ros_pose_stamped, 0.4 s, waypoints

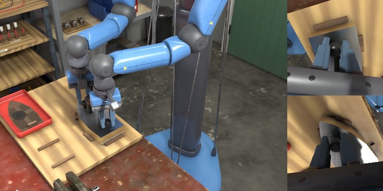R 412 -175 866, 0 0 -100, -74 67 0, 23. L 466 -24 865, 0 0 -100, 74 -67 0, 23. Base. Camera 1129 570 1623, -67 -45 -59, -55 84 -1
right_pose: {position: {x: 0.4124, y: -0.1754, z: 0.8659}, orientation: {x: -0.405, y: 0.914, z: 0.001, w: 0.001}}
right_gripper: {position: 0.0230}
left_pose: {position: {x: 0.4660, y: -0.0241, z: 0.8650}, orientation: {x: 0.914, y: 0.405, z: 0.001, w: 0.001}}
left_gripper: {position: 0.0230}
base: {forward: 0.0000, left: 0.0000, turn_left: 0.000}

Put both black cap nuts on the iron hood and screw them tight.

right_pose: {position: {x: 0.4109, y: -0.1732, z: 0.8666}, orientation: {x: -0.256, y: 0.967, z: 0.001, w: 0.001}}
right_gripper: {position: 0.0146}
left_pose: {position: {x: 0.4680, y: -0.0265, z: 0.8647}, orientation: {x: 0.967, y: 0.255, z: 0.000, w: 0.001}}
left_gripper: {position: 0.0147}
base: {forward: 0.0001, left: -0.0002, turn_left: 0.000}
